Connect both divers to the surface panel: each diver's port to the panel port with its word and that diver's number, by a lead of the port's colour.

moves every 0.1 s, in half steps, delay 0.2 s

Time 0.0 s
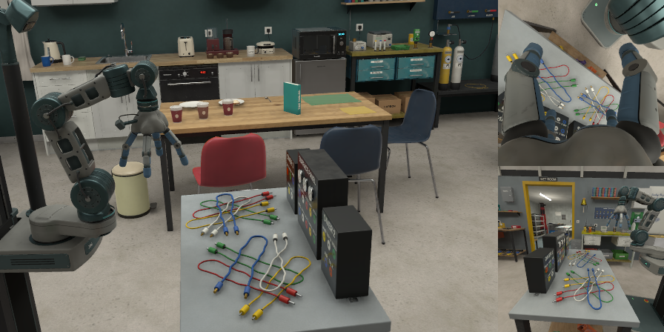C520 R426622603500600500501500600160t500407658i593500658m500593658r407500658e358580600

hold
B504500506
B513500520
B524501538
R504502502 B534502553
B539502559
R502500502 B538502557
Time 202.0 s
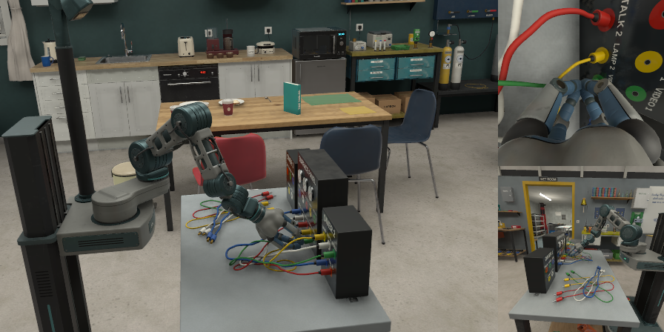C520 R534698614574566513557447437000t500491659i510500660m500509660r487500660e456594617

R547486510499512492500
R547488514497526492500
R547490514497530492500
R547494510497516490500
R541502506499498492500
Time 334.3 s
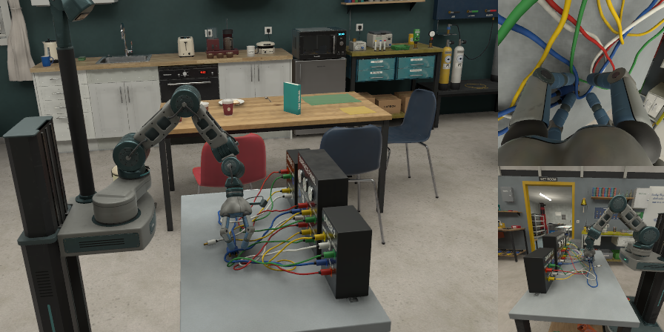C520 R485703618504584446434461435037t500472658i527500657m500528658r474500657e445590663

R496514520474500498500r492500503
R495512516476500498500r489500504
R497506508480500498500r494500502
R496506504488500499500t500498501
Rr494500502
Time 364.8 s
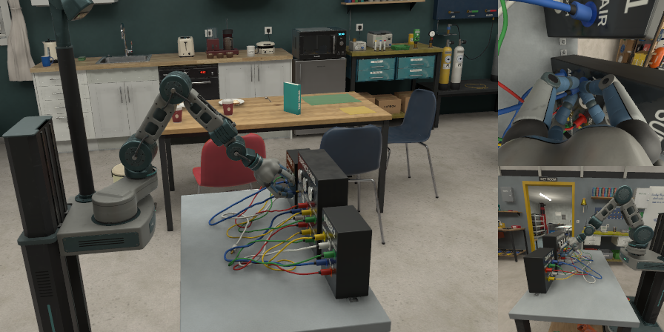C520 R533675669574566513558447438008t500482658i508500653m500509653r478500659e439577659

R486502495t498521488m500475481r544506469
R479502494t498519490i478500484m500478484r541506472
R484500497t498513494i486500491m500485491r533507480
R494500501t499509497i493500496m500492496r525505487
Rt499509496r525505487
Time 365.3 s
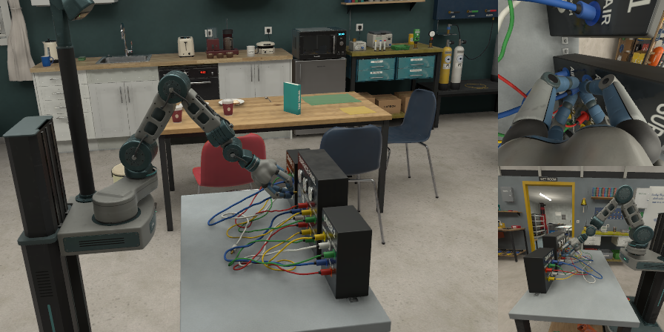C520 R531675668574565513558447438008t500482658i508500653m500509653r477500659e437577658

Rt499510495r526505486
Rt499511495m500492495r526505487
Rt499511496i493500496r526505487
Rt499511495i492500495r526505486
Rt499511495r526505486
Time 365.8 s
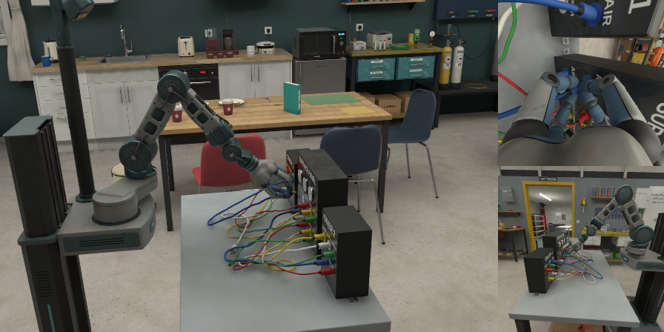C520 R530675668574565513558447438011t500480659i509500654m500510654r478500659e437576658

Rt499512495i493500496m500493496r523505488
R506500499498502504500t499511495r524505488
R512502501499506506500t499512495r524505488
R514502501t499512495r524505488
R512500503500502502500t499512495r524505488
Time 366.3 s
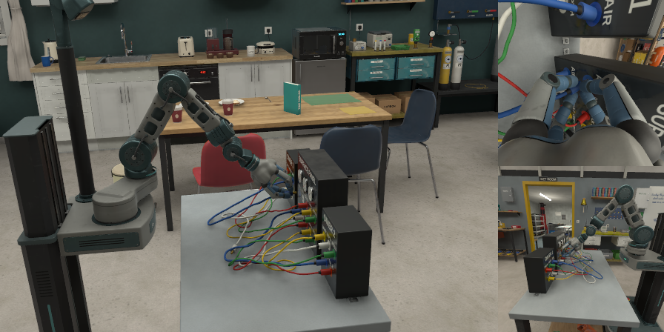C520 R531675668573567512558447438012t500479659i509500654m500510654r478500659e437576659

R512498501500500502500t499512495r524505488
R510498501500500504500t499511495i494500496r524504488
R510498501498500504500t499511495r524504488
R514496501498500504500t499514493i491500494m500490494r526505486
Rt499517492i487500492m500487492r529505484
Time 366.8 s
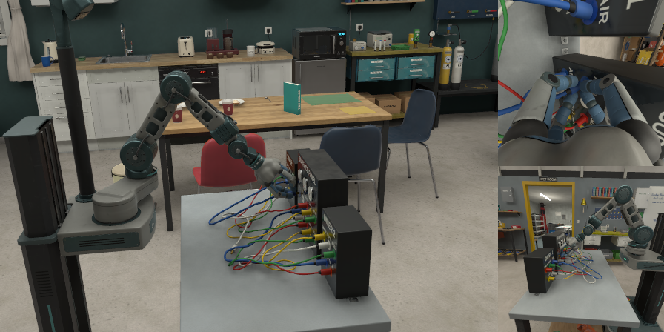C520 R534676669571569511559449437012t500479659i510500654m500510654r478500659e439577660

Rt499520490i482500489m500482489r534505480
Rt499525486i477500483m500476483r540504473
Rt499527484i473500480m500473480r543504469
R508498499t499528484i473500479m500472479r544504469
R498500498501500490500t499529483i472500478m500471477r545504467
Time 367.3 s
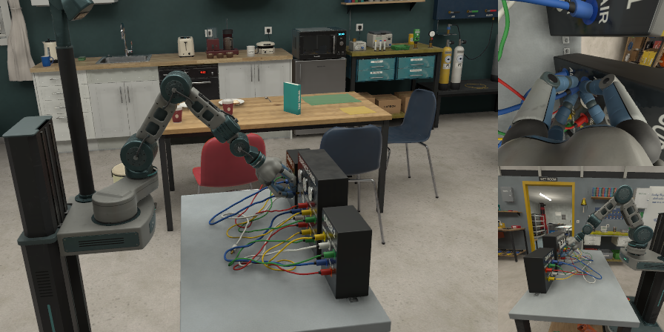C520 R534676669570571510560450437010t500480658i508500653m500509653r479500659e439577660

R486500497502500482500t499530482i470500476m500470476r546504465
R488500497503502486500t499530482i471500476r546504465
R498500500t499525486i477500483m500476482r540504473
R510500501500500500500t499519490i484500489m500483489r533505480
R512500501t499514494i490500494m500490494r526505486
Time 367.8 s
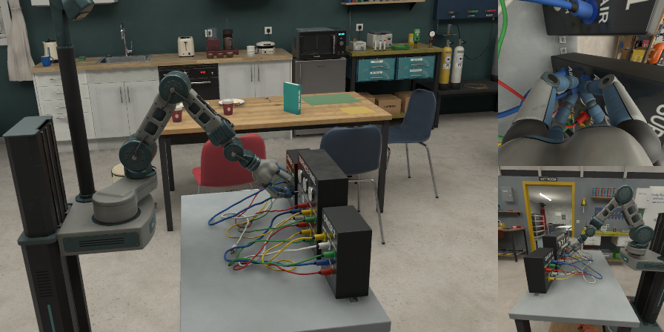C520 R532675668576565511555446436009t500481658i508500653m500509653r479500658e438577659

R510498501498500504500t499514494i490500494r526505486
R512496501499500506500t499516492i487500492m500487492r530505483
R512496501t499520490i484500489m500483489r533505480
Rt499522489i481500487m500480487r536505478
Rt499524487i478500484m500477484r539505474
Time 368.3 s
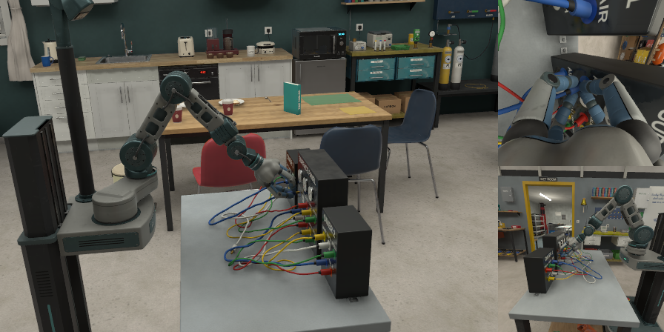C520 R534676669573568510557448437011t500480658i509500653m500510654r478500659e439577660

Rt499526485i475500481m500474481r542504471
Rt499528483i472500478m500471478r544504468
R514494503501500506500t499528483r544504468
R518492502499498512500t499528483i472500478m500471477r545504467
R516496499500492502500t499529482i471500476m500470475r546504465
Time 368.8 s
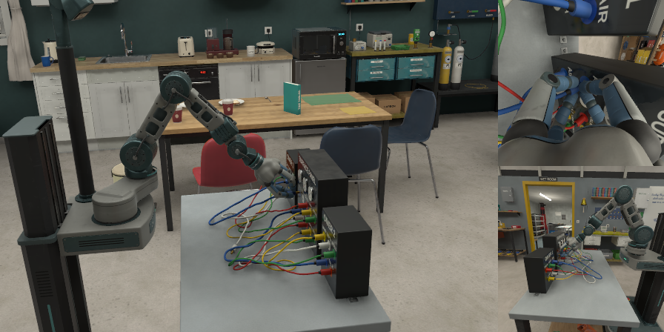C520 R534676669572568510558448437009t500481658i508500653m500509653r479500659e439577660

R514500497501488490500t499530482i470500475m500469474r547504464
R512502499502498482500t500531479i469500474m500468473
R510502503502510482500t500532479
R513498507501516492500
R515494507500516502500t500531480i469500473r548500463
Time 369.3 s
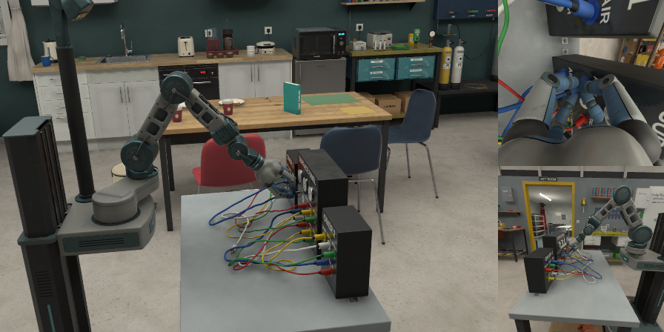C520 R534676669573567513559448438008t500482657i508500653m500509653r478500659e440577658

R516490503498504504500
R516492499500492502500
R516494497500490500500
hold
hold
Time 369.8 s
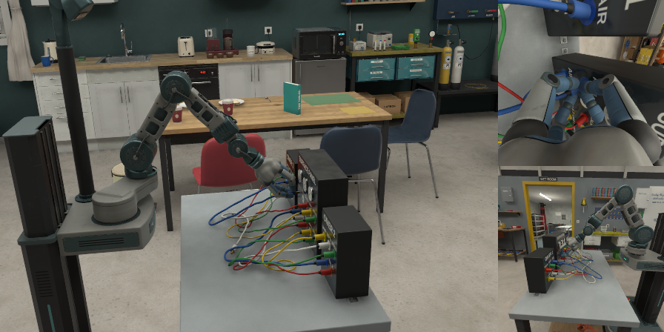C520 R534676669572569509557449436007t500483657i507500653m500509653r477500659e439577661

R498498498501496492500
R486500495503492490500e487504489
R488502497501492492500t500529482r550501462e491504491
R498500500t500523486i474500480m500473479r545501468e502504496
R510502501500500502500t500518490i481500487m500480486r538500477e508500499
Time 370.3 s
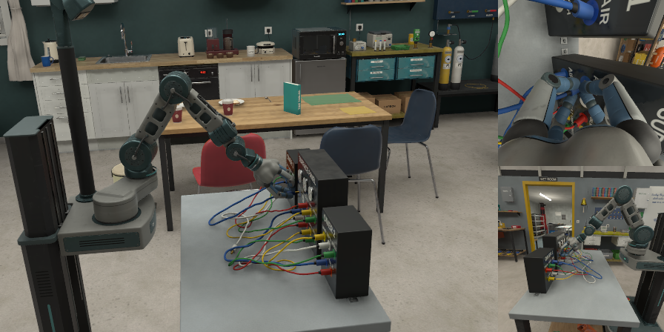C520 R532675668574566514559447439005t500485656i507500653m500509653r476500660e438577659

R512500501t500513493i488500492m500487492r531500483
R510496501500500504500t500512494i490500494m500489493r529500485
R512496501498500504500t500513494i488500493m500487492r531500484
Rt500516492i484500490m500483489r536500480
R510496499500500500500t500519489i480500486m500479485r539500476
